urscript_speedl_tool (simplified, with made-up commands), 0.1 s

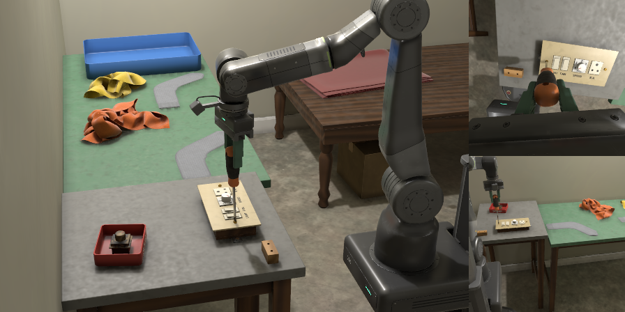R -8 747 1449, 0 100 0, -43 0 90, 31. Base. Camera 960, 0 45 89, 100 1 0

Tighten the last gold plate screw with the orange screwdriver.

speedl(in_tool([-0.001, 0.007, 0.000, 0.02, 0.01, 2.15]), a=5)
rq_move(205)
set_base([0.000, 0.000, 0.00])
